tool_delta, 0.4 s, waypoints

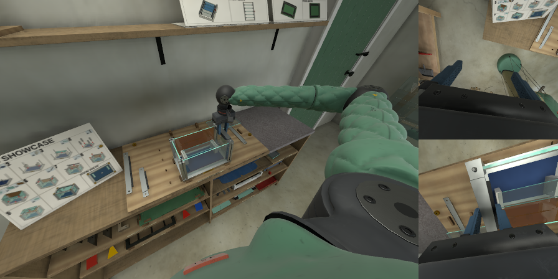R 74 495 588, 0 100 0, -89 0 -45, 32. L -733 105 36, 0 100 0, 89 0 45, 110. Base. Head -27 43. Camera 1539, 0 69 72, 100 0 0

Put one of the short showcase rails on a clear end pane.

R500499501500500500469 L499500500 B500500500 E501500
